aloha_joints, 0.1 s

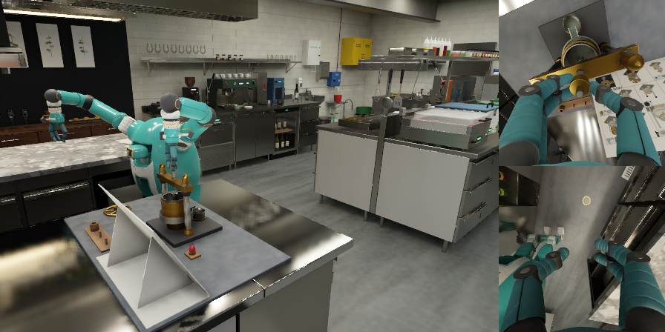R joints 132 97 -104 105 117 -101 113, 364 -382 257, -1 -1 -100, 16 -99 0, 37, tips 0 -28 145, 12 26 147, -12 27 147. L joints 132 91 -116 58 -68 105 44, 413 579 288, 2 -2 -100, 58 82 0, 20, tips 0 17 145, 12 -20 146, -12 -18 146. Torso joints 486. Base. Camera 1219 1501 658, -78 -55 -30, -58 82 0
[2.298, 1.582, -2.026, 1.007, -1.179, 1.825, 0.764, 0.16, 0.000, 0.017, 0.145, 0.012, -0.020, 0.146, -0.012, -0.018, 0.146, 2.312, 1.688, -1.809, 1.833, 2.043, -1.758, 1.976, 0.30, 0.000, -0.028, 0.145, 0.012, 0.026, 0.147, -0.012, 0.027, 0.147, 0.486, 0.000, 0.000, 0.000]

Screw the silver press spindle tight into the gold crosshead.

[2.277, 1.562, -2.020, 0.993, -1.182, 1.829, 0.292, 0.04, 0.000, -0.006, 0.135, 0.012, 0.003, 0.137, -0.012, 0.000, 0.139, 2.308, 1.684, -1.812, 1.830, 2.043, -1.754, 1.975, 0.30, 0.000, -0.028, 0.145, 0.012, 0.026, 0.147, -0.012, 0.027, 0.147, 0.487, 0.000, 0.000, 0.000]
